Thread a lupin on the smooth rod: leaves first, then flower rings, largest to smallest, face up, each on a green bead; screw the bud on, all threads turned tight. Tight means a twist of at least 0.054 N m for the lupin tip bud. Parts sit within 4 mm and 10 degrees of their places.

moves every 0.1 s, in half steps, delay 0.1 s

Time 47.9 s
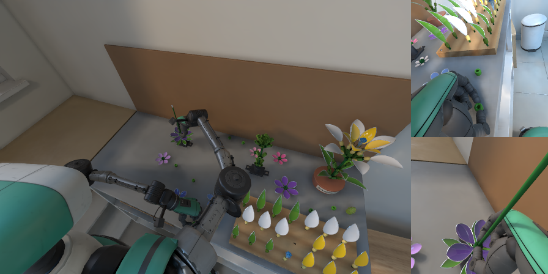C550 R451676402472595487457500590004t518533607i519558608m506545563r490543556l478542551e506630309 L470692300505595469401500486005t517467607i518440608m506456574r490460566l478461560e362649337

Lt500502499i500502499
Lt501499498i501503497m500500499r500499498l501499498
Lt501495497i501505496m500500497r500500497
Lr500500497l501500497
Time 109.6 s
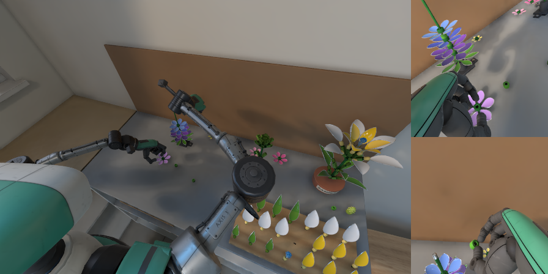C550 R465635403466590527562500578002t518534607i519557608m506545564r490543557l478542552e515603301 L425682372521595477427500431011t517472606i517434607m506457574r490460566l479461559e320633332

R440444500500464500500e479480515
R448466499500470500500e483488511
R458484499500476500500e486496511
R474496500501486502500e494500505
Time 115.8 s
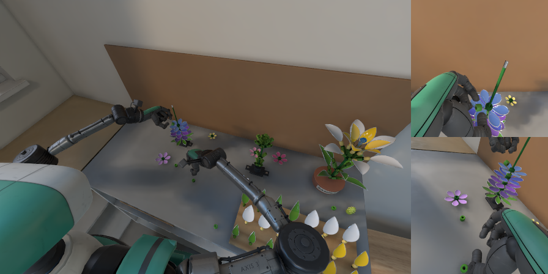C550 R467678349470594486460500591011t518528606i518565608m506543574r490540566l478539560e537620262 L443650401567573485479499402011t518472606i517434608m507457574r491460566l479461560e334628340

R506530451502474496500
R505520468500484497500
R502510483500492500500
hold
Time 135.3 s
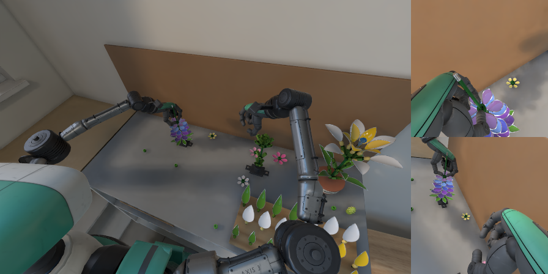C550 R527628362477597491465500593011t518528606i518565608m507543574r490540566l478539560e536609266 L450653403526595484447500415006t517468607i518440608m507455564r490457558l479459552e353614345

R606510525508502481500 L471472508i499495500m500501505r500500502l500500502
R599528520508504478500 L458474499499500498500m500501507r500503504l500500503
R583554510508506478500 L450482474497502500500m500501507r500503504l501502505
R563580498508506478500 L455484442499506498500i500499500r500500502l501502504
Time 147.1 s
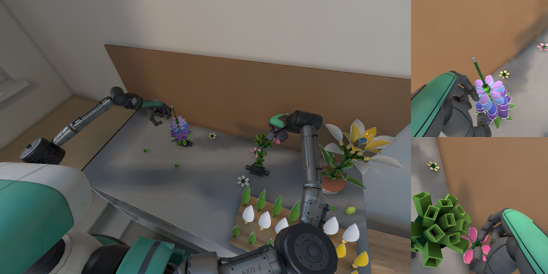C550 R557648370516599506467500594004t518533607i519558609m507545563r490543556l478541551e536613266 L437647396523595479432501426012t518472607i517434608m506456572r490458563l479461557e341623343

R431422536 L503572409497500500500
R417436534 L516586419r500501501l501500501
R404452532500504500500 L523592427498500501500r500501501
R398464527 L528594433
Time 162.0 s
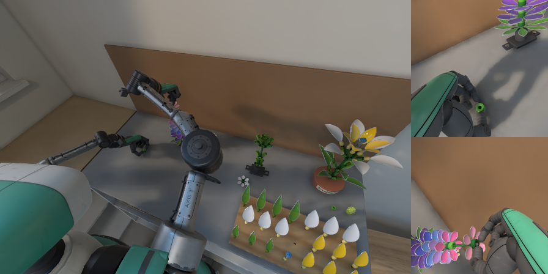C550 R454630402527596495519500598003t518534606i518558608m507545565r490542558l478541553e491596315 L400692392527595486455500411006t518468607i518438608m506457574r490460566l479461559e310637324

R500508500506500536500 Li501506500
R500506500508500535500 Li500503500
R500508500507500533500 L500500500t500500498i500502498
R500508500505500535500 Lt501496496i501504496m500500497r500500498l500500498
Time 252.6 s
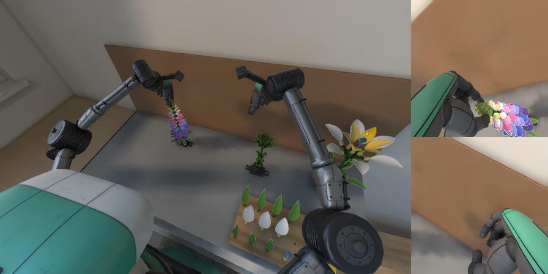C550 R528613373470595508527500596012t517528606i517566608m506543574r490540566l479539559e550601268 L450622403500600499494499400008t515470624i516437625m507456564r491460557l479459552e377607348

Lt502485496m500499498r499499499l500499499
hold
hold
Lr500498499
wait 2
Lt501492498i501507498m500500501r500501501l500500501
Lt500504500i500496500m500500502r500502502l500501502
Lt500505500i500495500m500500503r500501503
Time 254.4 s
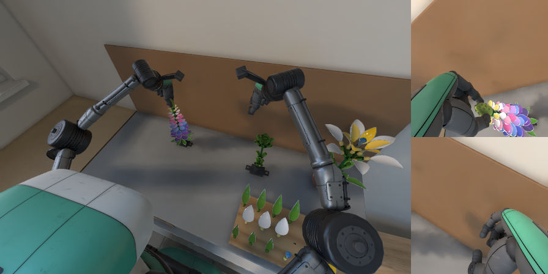C550 R528613373470595508527500596012t517528606i517566608m506543574r490540566l479539559e550601268 L450622403500600499494499400008t517470624i516437626m507456568r490459561l478460555e377607348

Lt496483495i503517494
Lt497482495i504518494r500500501
Lt497481495
Li503518494
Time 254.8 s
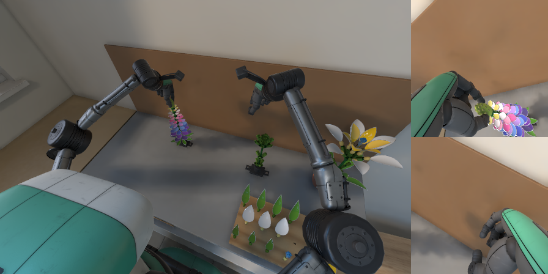C550 R528613373470595508527500596012t517528606i517566608m506543574r490540566l479539559e550601268 L450622403500600499495499400007t513469625i520438626m507456569r490459562l478460556e377607348

Lt498480496i501519494
Li500519494
Lt500480496i498519494
Lt491496499i504504499
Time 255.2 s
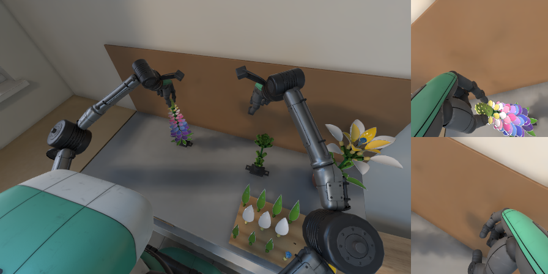C550 R528613372470595508527500596012t517528606i517566608m506543574r490540566l479539559e550601268 L450621402500600499495499400005t511468626i525440626m507456569r490459562l478460556e377607348

Lt489498498i505500499
Lt490499498i504498499
Lt498503499i500495500
Lt507507500i493493500
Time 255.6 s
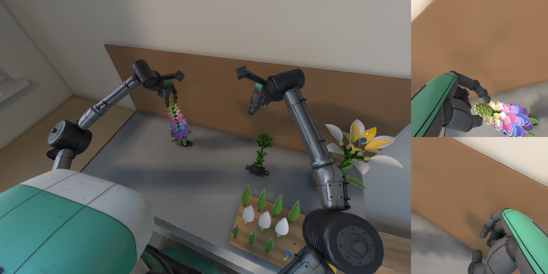C550 R528613373470595508527500596012t517528606i517566608m506543574r490540566l479539559e550601268 L450622403500600499495499400003t500466624i531441625m507456569r490459562l478460556e377607348

Lt513508500i487493500
Lt514505500i487495500
Lt509499499i492502499
Lt504489498i498511498
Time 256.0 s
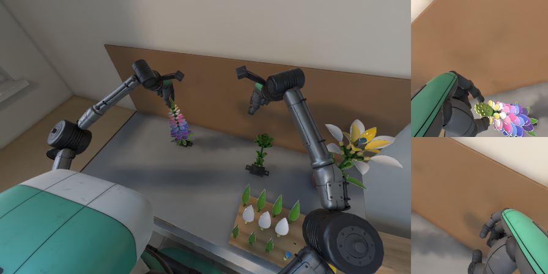C550 R528613373470595508527500596012t517528606i517566608m506543574r490540566l479539559e550601268 L450622403500600499494499400013t515473624i516434625m507456569r490459562l478460556e377607348

Lt502483496i502517496
Lt498483496i503517496
Lt497484496i503517495
Lt497484496
Lt497483495i503517494
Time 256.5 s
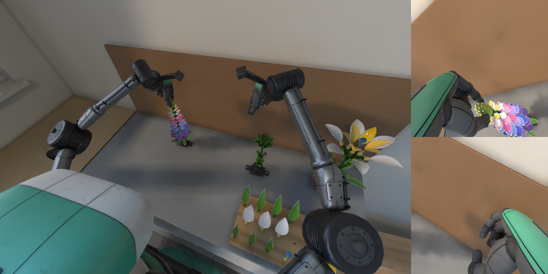C550 R528613373470595508527500596012t517528606i517566608m506543574r490540566l479539559e550601268 L450622403500600499495499400008t515470624i516437626m507456569r490459562l478460556e377607348

Lt497482495i504518494
Lt497481495i504518494
Lt497480496i503519494
Lt497480496i501519494
Lt498480496i499519494
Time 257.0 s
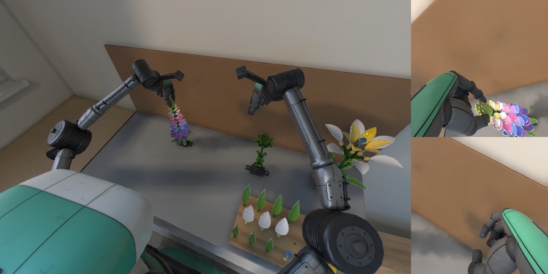C550 R528613373470595508527500596012t517528606i517566608m506543574r490540566l479539559e550601268 L450621402500600499495499400006t513468626i524439626m507456569r490459562l478460556e377607348

Lt490495499i503503500
Lt489498498i504499500
Lt488499498i505496500
Lt496501499i502495500
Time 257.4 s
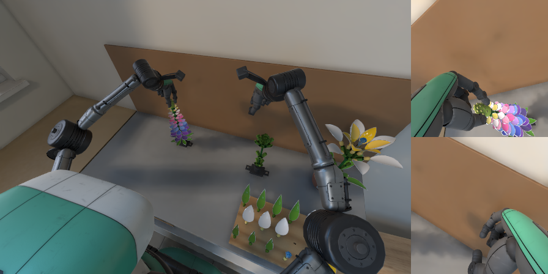C550 R529613372470595508527500596012t517528606i517566608m506543574r490540566l479539559e550601268 L451622402500600499494499400002t503466625i529443625m507456569r490459562l478460556e377607348

Lt504506500i496493500
Lt512508500i489492500
Lt514507500i486494500
Lt511502500i490499500
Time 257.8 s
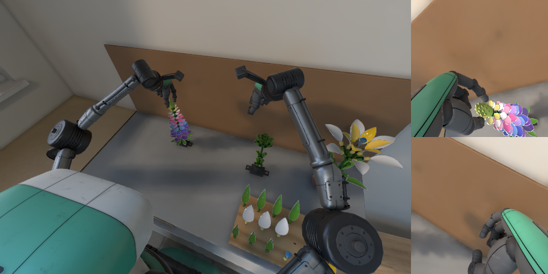C550 R528613373470595508527500596012t517528606i517566608m506543574r490540566l479539559e550601268 L450622403500600499494499400010t506471625i525436625m507456569r490459562l478460556e377607348

Lt506493499i496508499
Lt503484497i501516497
Lt501482495i502518495
Lt497484495
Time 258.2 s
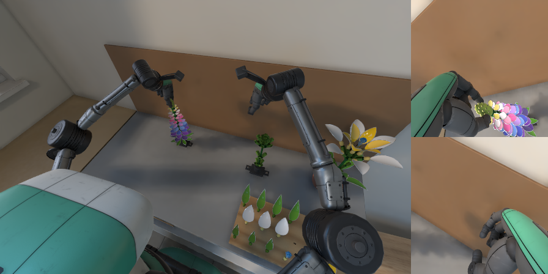C550 R528613373470595508527500596012t517528606i517566608m506543574r490540566l479539559e550601268 L450622403500600499494499400008t516470625i516437626m507456569r490459562l478460556e377607348

Lt497484495i503517494
Lt497483495i504517494
Lt498482495i505517494
Lt497481495i504518494
Lt497480495i503518494
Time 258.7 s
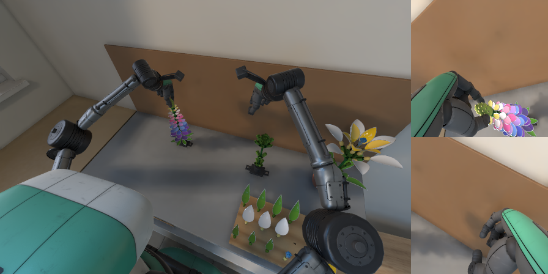C550 R528613373470595508527500596012t517528606i517566608m506543574r490540566l479539559e550601268 L450622403500600499495499400008t515470625i518438626m507456569r490459562l478460556e377607348

Lt497480496i501519494
Lt497479496
Li497518494
Lt499487497i498511496
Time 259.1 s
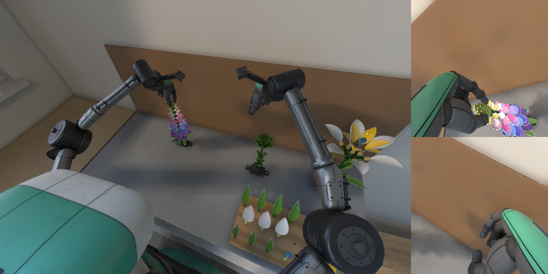C550 R529613372470595508527500596012t517528606i517566608m506543574r490540566l479539559e550601268 L451621402500600500494500400003t511467626i526443625m507456569r490459562l478460556e377607348

Lt493494498i502502499
Lt488499498i505496500
Lt489500498i504495500
Lt498503499i499493501
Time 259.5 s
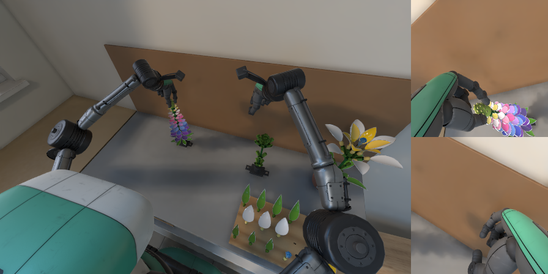C550 R529613372470595508527500596012t517528606i517566608m506543574r490540566l479539559e550601268 L451622402500600499494499400003t505467626i529444625m507456569r490459562l478460556e377607348

Lt508507500i492492501
Lt513507500i488493500
Lt499500500i500501500
Lt501500500i499500500m500500502r500500501
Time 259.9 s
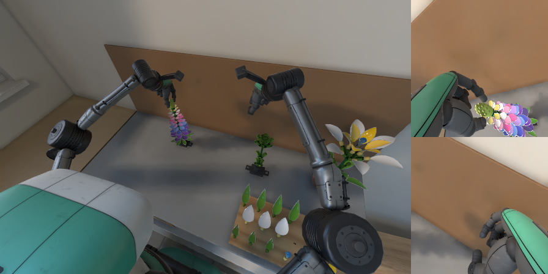C550 R528613373470595508527500596012t517528606i517566608m506543574r490540566l479539559e550601268 L450622403500600499494499400012t509472625i522434626m507456569r490459562l478460556e377607348

Lt505501500i494498500m499501505r500500502l500500502
Li492497500
Lr500500502
Lm500500501l500500501
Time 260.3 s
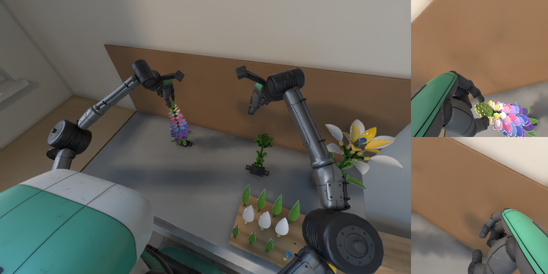C550 R528613373470595508527500596012t517528606i517566608m506543574r490540566l479539559e550601268 L450622403500600499494499400014t513473625i517433626m506457573r490459564l478460557e377607348

L500494500t501503500i499498500r500501501
L500478500t501506500i499495500r500501501
L498464494l501501501
L491458479
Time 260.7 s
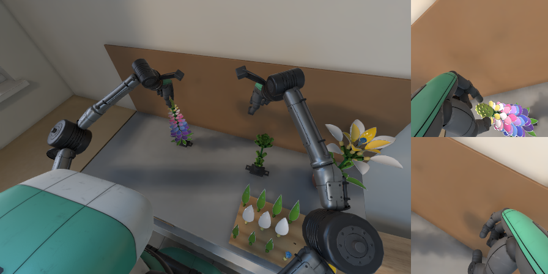C550 R528613373470595508527500596012t517528606i517566608m506543574r490540566l479539559e550601268 L450619403500600499494499400020t515477625i516429626m506457574r490460566l478460558e378606348

L484462461e479484494
L471474443e461486490
L463484430e453496490
L459490422e449502488
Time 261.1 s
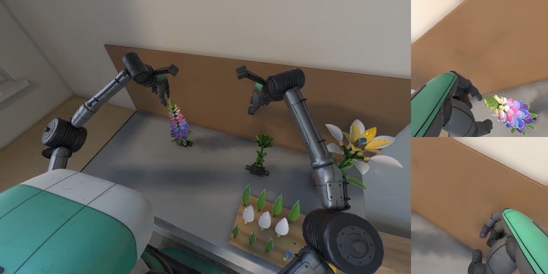C550 R529613373470595508527500596012t517528606i517566608m506543574r490540566l479539559e550601268 L447613396500600500494500400023t515479625i515427626m506457574r490460566l479461559e374603347

L461492421e452494485
L462492422e445476478
L464492428e448472475
L470494442e458474477
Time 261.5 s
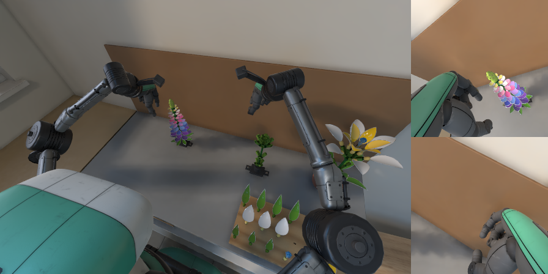C550 R528613373470595508527500596012t517528606i517566608m506543574r490540566l479539559e550601268 L438612379500600500494500400023t515480625i515427626m506457574r490460566l479461559e360600342

Re500496497 L479494458e471476480
L489498478
L496502493498500501500
hold
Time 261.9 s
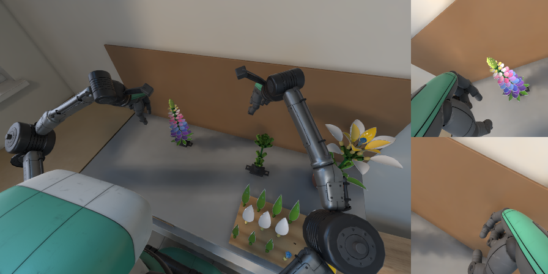C550 R528613372470595508527500596012t517528606i517566608m506543574r490540566l479539559e550601268 L435611371500600500494500400023t515480625i515427626m506457574r490460566l479461559e356598339

hold
L499498498
hold
hold
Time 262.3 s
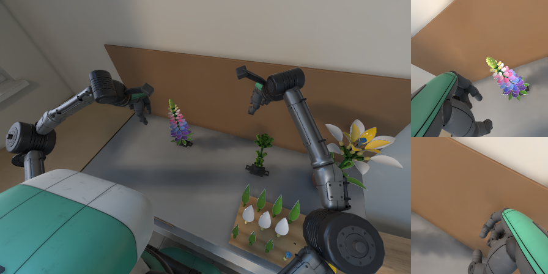C550 R528613373470595508527500596012t517528606i517566608m506543574r490540566l479539559e550601268 L435611371500600500494500400023t515480625i515427626m506457574r490460566l479461559e356597339

hold
hold
hold
hold
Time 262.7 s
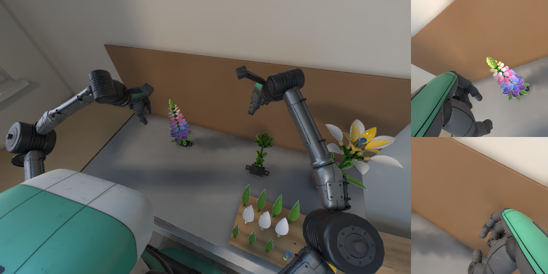C550 R528613373470595508527500596012t517528606i517566608m506543574r490540566l479539559e550601268 L435611371500600500494500400023t515480625i515427626m506457574r490460566l479461559e356597339

hold
hold
hold
hold
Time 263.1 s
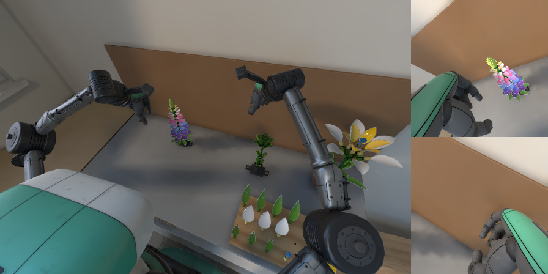C550 R528613373470595508527500596012t517528606i517566608m506543574r490540566l479539559e550601268 L435611371500600500494500400023t515480625i515427626m506457574r490460566l479461559e356597339

done
